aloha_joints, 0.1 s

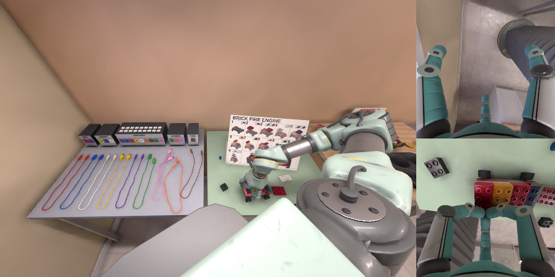R joints 66 81 -112 135 -149 73 4, 241 -369 85, 1 0 -100, -77 -64 -1, 3, tips 0 -10 131, 8 5 131, -8 5 131. L joints 128 86 -94 131 -127 150 -88, 269 408 429, 0 0 -100, 25 -97 0, 142, tips 0 82 147, 71 -41 147, -71 -41 147. Torso joints 467. Base. Head -31 45. Camera 93 -42 725, 60 -36 -71, -51 -86 0
[2.241, 1.506, -1.646, 2.278, -2.211, 2.620, -1.531, 1.00, 0.000, 0.082, 0.147, 0.071, -0.041, 0.147, -0.071, -0.041, 0.147, 1.153, 1.414, -1.961, 2.352, -2.606, 1.275, 0.077, 0.02, 0.000, -0.010, 0.131, 0.008, 0.005, 0.131, -0.008, 0.005, 0.131, 0.467, 0.000, 0.000, 0.000, -0.540, 0.787]

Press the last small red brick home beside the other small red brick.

[2.241, 1.505, -1.646, 2.278, -2.210, 2.619, -1.530, 1.00, 0.000, 0.082, 0.147, 0.071, -0.041, 0.147, -0.071, -0.041, 0.147, 1.127, 1.394, -1.968, 2.327, -2.622, 1.246, 0.100, 0.00, 0.000, -0.010, 0.131, 0.008, 0.004, 0.130, -0.008, 0.004, 0.130, 0.467, 0.000, 0.000, 0.000, -0.541, 0.787]
